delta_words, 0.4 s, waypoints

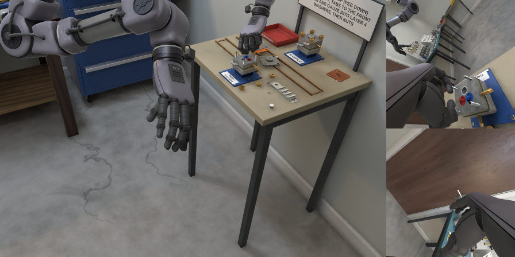R -45 506 565, -36 87 -34, 56 -10 -82, 96, tips 15 -12 123, 26 105 124, 5 106 125, -16 106 122, -40 102 103. L 236 697 1217, 18 94 -29, 68 9 72, 4, tips 15 -33 108, 22 -61 109, 5 -44 74, -11 -40 66, -27 -37 59. Base. Camera 797, 2 66 75, 100 -3 0

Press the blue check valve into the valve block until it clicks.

R right 0t500500500 L left 1 up 16 tipaway 0 open 3t500502501i500499501m500500501r500500501l500500501 B500500500
